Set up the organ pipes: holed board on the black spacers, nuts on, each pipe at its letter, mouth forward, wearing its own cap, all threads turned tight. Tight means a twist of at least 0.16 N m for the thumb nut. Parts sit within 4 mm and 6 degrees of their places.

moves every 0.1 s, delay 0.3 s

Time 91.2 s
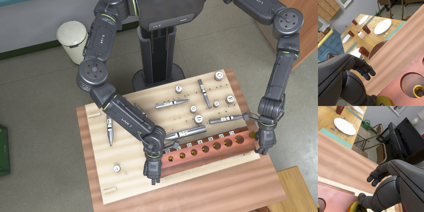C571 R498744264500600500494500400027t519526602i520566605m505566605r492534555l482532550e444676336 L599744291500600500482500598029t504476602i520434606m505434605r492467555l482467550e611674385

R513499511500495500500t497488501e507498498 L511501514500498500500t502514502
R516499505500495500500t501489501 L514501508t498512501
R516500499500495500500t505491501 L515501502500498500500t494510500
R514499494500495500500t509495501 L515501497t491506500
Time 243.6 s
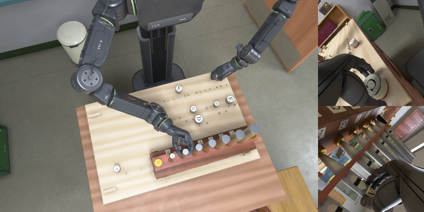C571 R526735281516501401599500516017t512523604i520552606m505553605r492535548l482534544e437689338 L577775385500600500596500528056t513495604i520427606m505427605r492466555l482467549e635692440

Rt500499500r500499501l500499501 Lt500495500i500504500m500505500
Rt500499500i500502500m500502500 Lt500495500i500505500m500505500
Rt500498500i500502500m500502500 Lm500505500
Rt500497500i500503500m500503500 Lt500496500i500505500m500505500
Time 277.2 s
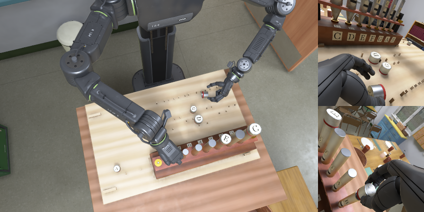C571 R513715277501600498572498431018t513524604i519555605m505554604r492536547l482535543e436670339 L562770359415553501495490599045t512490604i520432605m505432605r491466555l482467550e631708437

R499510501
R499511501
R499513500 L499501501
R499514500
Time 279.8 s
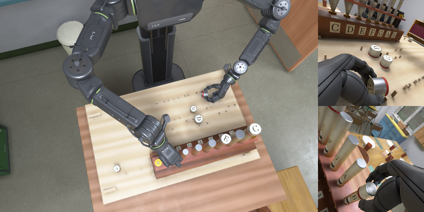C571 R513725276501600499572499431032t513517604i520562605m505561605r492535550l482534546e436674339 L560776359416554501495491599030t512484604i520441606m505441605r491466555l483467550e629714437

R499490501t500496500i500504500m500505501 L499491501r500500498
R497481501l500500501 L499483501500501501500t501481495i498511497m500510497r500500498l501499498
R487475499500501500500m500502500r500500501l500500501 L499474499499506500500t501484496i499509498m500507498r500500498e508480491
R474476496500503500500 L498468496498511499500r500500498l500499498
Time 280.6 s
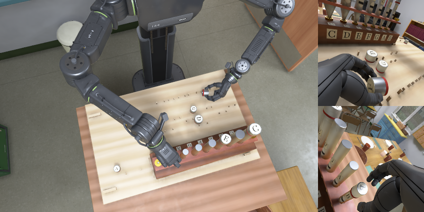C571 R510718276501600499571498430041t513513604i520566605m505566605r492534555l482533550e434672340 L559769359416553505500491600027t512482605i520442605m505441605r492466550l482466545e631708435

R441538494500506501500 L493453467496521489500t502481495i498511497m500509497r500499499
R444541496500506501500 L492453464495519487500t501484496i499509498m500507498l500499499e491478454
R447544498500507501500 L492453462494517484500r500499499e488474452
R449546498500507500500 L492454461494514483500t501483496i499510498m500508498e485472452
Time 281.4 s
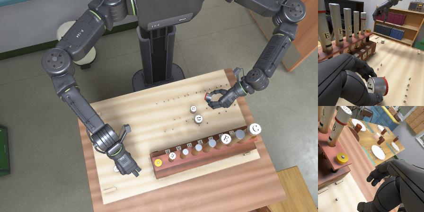C571 R473737270501600500561500421041t513513604i520566605m505566605r492534556l482533550e415681348 L557740339439572533542493590027t512481604i520442606m505441605r492465547l482464542e629693410

R470544502500505501500 L491467466490503478500t502481495i499510498m500508497
R480534502500504500500 L492469468490501478500t502478494i499511497m500509497
R490520502 L493471469489499478500t502476493i498512496m500510496
L493473470489498479500
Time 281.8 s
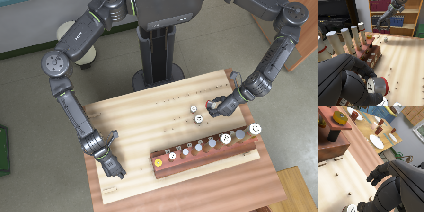C571 R460753269501600500556500417041t513513604i520566605m505566605r492534556l482533550e411688351 L555728327459585532549491587027t512482604i520442605m505442605r492464547l482464542e622682396

L493475472489497479500e471467479
Re503498497 L493478473489497479500i499512497
R501499502 L493479474488496479500
L493480475488496479500
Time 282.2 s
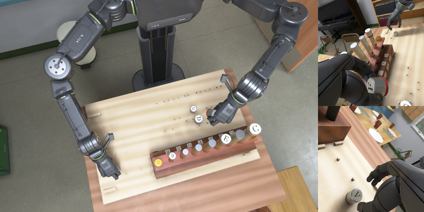C571 R452764269500600500552500415041t513513604i520566605m505566605r492534556l482533550e411692352 L552717314485597521546488588027t512482604i520442605m505442605r492464547l482464542e613672387

L493482476488495480500
L494483476488494480500
L494485476487494480500
L494487477487494480500
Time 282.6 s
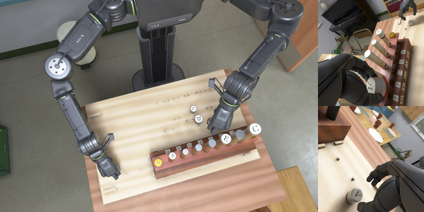C571 R452764269500600500552500415041t513513604i520566605m505566605r492534556l482533550e412691351 L551710304509599508540489591027t512482604i521442605m505442605r492464547l482464542e603662381

L494490477488494481500
L494493479488494482500
L495498484490495485500
L497503490492496488500t504477493
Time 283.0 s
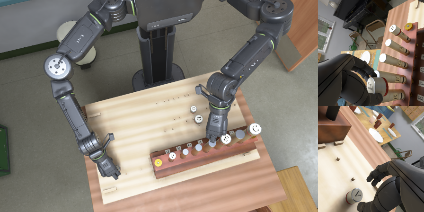C571 R452764269500600500552500415041t513513604i520566605m505566605r492534556l482533550e412691351 L549705295532595497531493595027t512482604i521442605m505442605r492464547l482464542e592655376

Lt504480494i498510497m500508497r499499500
L501502499t503483496i498509498m500507498
hold
hold
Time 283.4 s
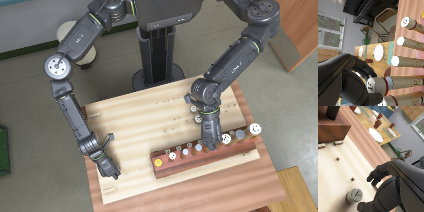C571 R452764269500600500552500415041t513513604i520566605m505566605r492534556l482533550e412691351 L548704288549586489524499597027t512482604i521442605m505442605r492464547l482464542e582654372

L501500502
hold
hold
hold
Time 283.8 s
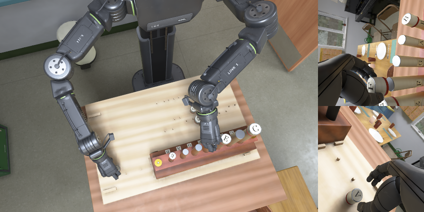C571 R453764269500600500552500415041t513513604i520566605m505566605r492534556l482533550e412691351 L548704287552585487523500597028t514482605i520442606m505441605r491464547l482464542e581654372

R503498502 L502500503
hold
L502499503
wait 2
Lt500483496
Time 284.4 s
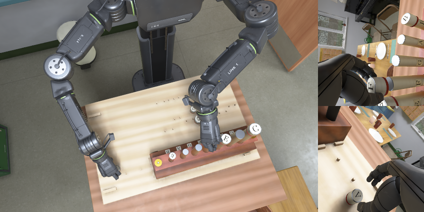C571 R453764269500600500552500415041t513513604i520566605m505566605r492534556l482533550e412691351 L548705288552585488523500597028t514482605i520442606m505441605r491464547l482464542e581654372

hold
R501502502 L501500501500500501500t501477493i498512496m500510496
R501509502 L500503500500500503500t502474492i498514496m500511496
R502516502499500501500 L499505500500500505500e499503498
R502522502 L499508500i498513496m499511496
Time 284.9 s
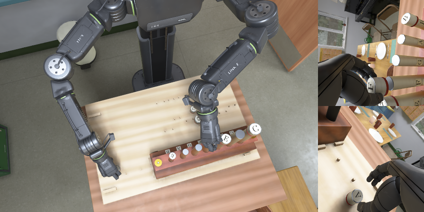C571 R453764269500600500552500415041t513513604i520566605m505566605r492534556l482533550e412691351 L548704288552585488523500597028t513482605i520442606m505441605r491464547l482464542e581654372

R501523502 L500510501500500503500
R501521502 L501511501
R501514502 L501511502
R501507502 L501511502
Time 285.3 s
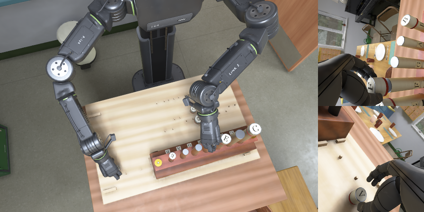C571 R453769269500600500552500415041t513513604i520566605m505566605r492534556l482533550e413693351 L548706287548587488523501597027t512482605i520442605m506442605r491464547l482464542e582655372

R500502502500501500500 L502510502
R501500502 L502512502500500501500t505471489i498515495m500513495
L503514501t506468488i498517495m500514495
L503515501t507465485i498518494m500516494
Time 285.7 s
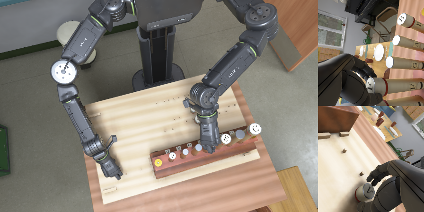C571 R453775269500600500552500415041t513513604i520566605m505566605r492534556l482533550e415696350 L548710287547587488523501597027t511481604i520442605m505442605r491464547l482464542e582656371

L503515500501500501500
L503514501
L503511501m500517493
L502508502
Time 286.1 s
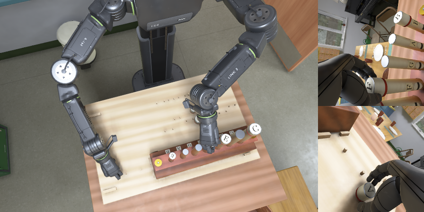C571 R453775269500600500551500414041t513513604i520566605m505566605r492534556l482533550e415697350 L548713287547587487523501597026t510481604i520443605m505442605r491464547l482464542e582658371

hold
hold
hold
hold
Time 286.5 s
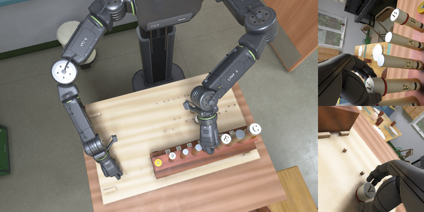C571 R453775269500600500551500414041t513513604i520566605m505566605r492534556l482533550e415697350 L548715287546588488523501597026t510480604i520442605m505441605r491464547l482464542e583660371

hold
Lt508466485i497519493
R501499500
hold
hold
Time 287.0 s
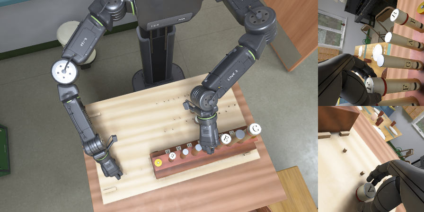C571 R453775269500600500551500414041t513513604i520566605m505566605r492534556l482533550e415697350 L548715287546588488523501597026t510480604i520442605m505441605r491464547l482464542e583660371

hold
Rt500503500i500498500m500497500 L502503501t507471490i499515496m500513495
Rt500505500i500495500m500495500 L502501501t503489498i500506499m500505499
Rt500505500m500495500 Lt500501500i500499500m500499500
Rt500505500i500495500m500495500 Li499499500
R501499501t500504500i500495500m500495500 Lt500501500i499498500m500498500
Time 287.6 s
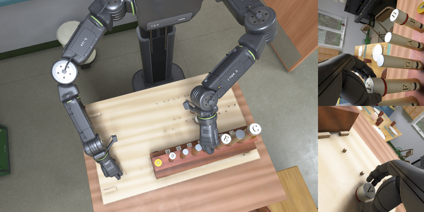C571 R453775269500600500551500414039t513514604i520565605m505565605r492534556l482533550e416697350 L548715287546588488523501597026t511481604i519442605m504442605r491464547l482464542e583660371

Rt500504500m500495500 Lt500501500i500498500m500498500
Rt500504500i500495500m500495500 Lt501505500i500495500m500495500r500500501l500500501
Rt500501500i500495500m500494500 Lt502507500i501493500m501493500r500502503l500501503
Rt500503499i499499500m500498499 Lt502504500i501495500m501495500r501503504l501503503
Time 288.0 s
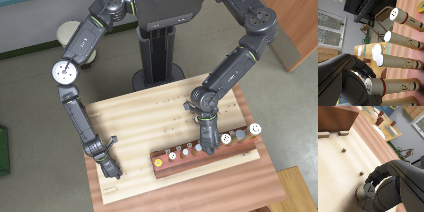C571 R453775269500600500551500414027t513519604i520558605m505558605r492534556l482533550e415697350 L548716287546588488523501597031t510484604i519440605m504439605r491464547l482464542e583660371

Rt501513497i499496499m500495498r500500498l500500499 L501499501m501499500r500501504l500501503
Rt502522493i498493497m499493496l500500498 Lt501499500r500500503l501502503
Rt502523493i499490497m499491496r500500497l501500498 Lr500500502
Rt501519494l501500498 Lr500500502l501501502
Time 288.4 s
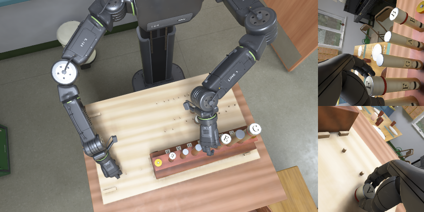C571 R453775269500600500551500414024t513519605i520556606m505555606r492534556l482533550e415697350 L548716287546588488523501597043t512489604i520434605m505433605r492466550l482466545e583660371

Rt501514497i499490498m500493498r500500498l501501498 Lr500500502
R501498503r500500498 Ll500500501
Rt501514496r500500498l500500498 Lr500500502l500500501
Rt501515496r500500498l500500498 Ll500500501
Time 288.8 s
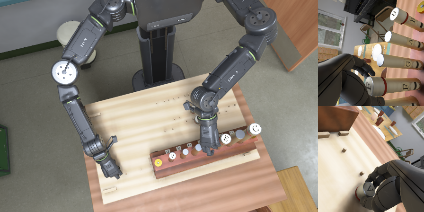C571 R453775269500600500551500414020t513523604i521557605m504555605r492534553l483533547e415697350 L548716287546588488523501597042t512488604i520434605m505434605r492466553l482468548e583660371

R501499503
Rr500500498l500500498
Ll500500501
hold
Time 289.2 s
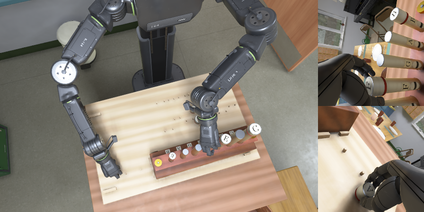C571 R453775269500600500551500414021t513522604i521557606m505554605r492534550l482534545e415697350 L548716287546588488523501597042t512488604i520434605m505434605r492466555l482468549e583660371

R501494502r500501499l500501499 L501495502t500505500i500494500m500494500
R501487502 L501486502
R503476505 L501476507500501501500
R508467510 L501468517502504504500e513482511
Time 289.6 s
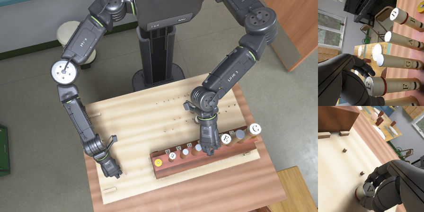C571 R453775269500600500551500414021t512522604i521557606m505554605r492534549l482534543e415696350 L548716287546588488523501597042t512488604i520434605m505434605r492466556l482468550e583660371

R517459517i498491497r499501499l500501500 L501474532503507506500e525481517
R526454524t502516495i498490497 L502492547505510508500e537488521
R534451528t502519494i498489496m500493497 L503514554506512510500e543500522
R539451528t502521493i498488496m500491496r500501499 L503532554507512511500
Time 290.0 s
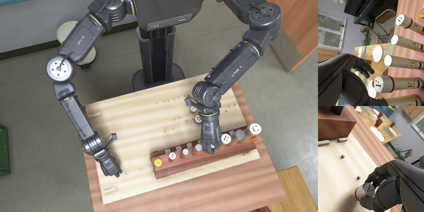C571 R454767271500600500551500414021t512522604i521557606m505554605r492535548l482535543e412693351 L548708289544589488526500597052t512493604i520428605m505428605r492466556l482468550e585656372

R542452526t502522493e498480500 L503545549507512511500
R544453523e503482496 L502553543507513511500
R546453520e509482492 L501557538507513511500
R548453516e515482488 L501560535507513511500
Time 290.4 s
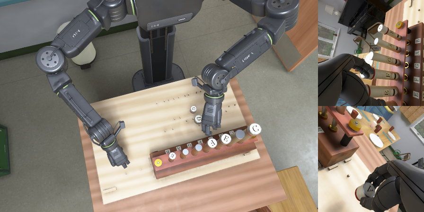C571 R465751279500600499551500414020t513522604i520556605m505554605r491536547l482535543e408685354 L548713306533594488538498592052t512493604i520428605m505428605r492466556l482468550e598654380

R550454513e520481485 L502562531507512511500
R551455510e526482482 L502563528507512511500
R552456506e532481480 L502563524506512511500
R553457503e537481479 L502563520506512511500
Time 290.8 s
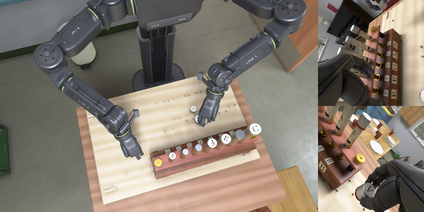C571 R481736285500600500551500414020t513522604i520556605m504554605r491536547l482536543e409679352 L548732318519598492552497585052t512493604i520428605m505428605r492466556l482468550e609664384

R554459498e542480479 L502557515505511510500
R555461495 L502545510504509508500
R555463491 L501530505502506505500
R555467487
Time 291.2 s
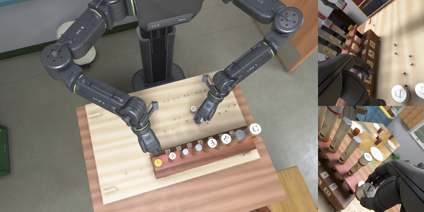C571 R498721287500600500551500414020t513522604i520556605m504554605r491536547l482536543e419672346 L548754326506600497564498577052t512493604i520428605m505428605r492466556l482468550e614677387

R549475486 L500505502
R539487487
R525496491
hold
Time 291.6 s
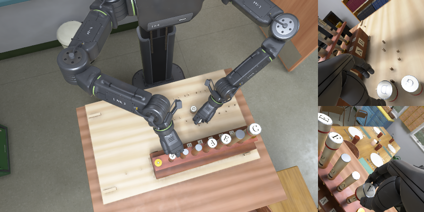C571 R517710283499600500552501414020t513522604i520556605m504554605r491536547l482536543e435666340 L548764327500600500569500572052t512493604i520428605m505428605r492466556l482468550e614683387

hold
hold
hold
L499500501
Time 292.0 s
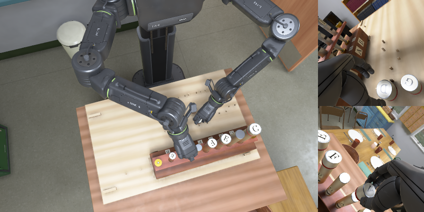C571 R525708280499600500552501414020t513522604i520556605m504554605r491536547l482536543e446666337 L549764327500600500569500572052t512493604i520428605m505428605r492466556l482468550e614683387

hold
hold
L498500501
R498500501
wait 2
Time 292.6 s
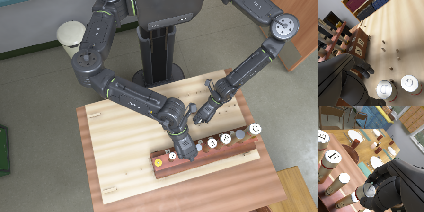C571 R525708280500600500552500414020t513522604i520556605m504554605r491536547l482536543e447666337 L548764327500600500569500572052t512493604i520428605m505428605r492466556l482468550e614684387

hold
hold
R500506502499499499500t502523491i498486495 L499507501
R500512502t502524491 L499514501501500500500
R499516502499500499500m500490496e500505499 L499521501
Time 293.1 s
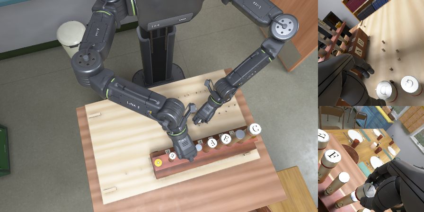C571 R525708280500600500552500414020t513522604i520556605m504554605r491536547l482536543e446666337 L548764327500600500569500572052t512493604i520428605m505428605r492466556l482468550e614684387

R499515501 L499523501
R499513501 L500522501
R500511502 L499518501
R500511502 L500511502
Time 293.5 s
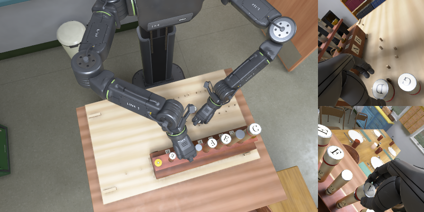C571 R525712280501600499552499415020t512523604i520557605m504554605r491536547l482536543e446667337 L548769327500600501569499572052t512493604i520428605m505428605r492466556l482468550e613686386

R500511502
R499512501
R499513501
R499514500
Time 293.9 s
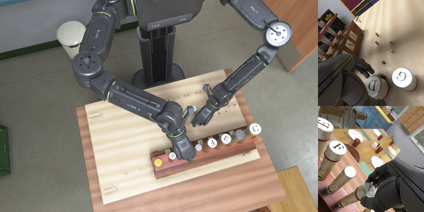C571 R525716280501600499552499414020t512523604i520557605m504554605r491536547l482536543e445668337 L548775327500600501569499572052t512493604i520428605m505428605r492466556l482468550e611690385

R500515500 L499500500
R500514500
R500513501
R499509501
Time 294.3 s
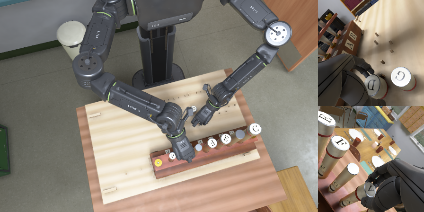C571 R525719280501600499552498414019t511523604i520557605m504554605r491536547l482536543e445670337 L548775327500600500569500572052t512493604i520428605m505428605r492466556l482468550e611691385

hold
R499506501501500500500 L500500501
hold
Rt505523491i498485495m501492497
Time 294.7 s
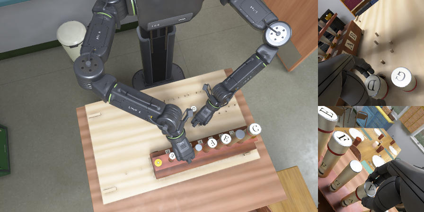C571 R525722280501600499552498414019t510524604i520557605m504553604r491536547l482536543e446672337 L548775327500600500569500572052t512493604i520428605m505428605r492466556l482468550e611691385

hold
hold
hold
L500499500
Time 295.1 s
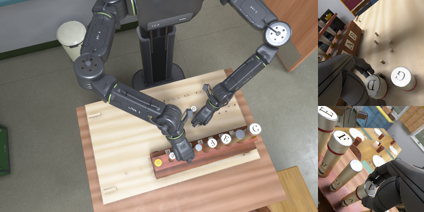C571 R525722280501600499552499414018t511524604i521557605m505553604r491536547l482536543e446672337 L548775327500600500569500572052t512493604i520428605m505428605r492466556l482468550e611691385

Rt506523492i497484495
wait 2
R499502500t504518495i497488497m499495499 Lt500496500i500503500m500503500
R498501500t501506499i499496499m500498500 Lt500494500i500505500m500505500
R498500500t499500500i501500500m500501500 Lt500494500m500505500
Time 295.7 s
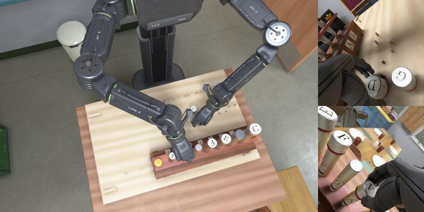C571 R525722280501600499552499414018t511524604i521557605m506553604r491536547l482536543e446672337 L548775327500600500569500572052t512493604i520428605m505428605r492466556l482468550e611691385

Rt500499500i501501500m501502500 Lt500495500i500505500m500505500
Rt500499500i500502500m500502500 Lt500496500i500505500m500505500
Rt500498500i499502500m500503500 Lt500496500i500505500m500505500
Rt500494500i499505500m500507500r500499501l500499501 Lt500496500i500505500m500505500
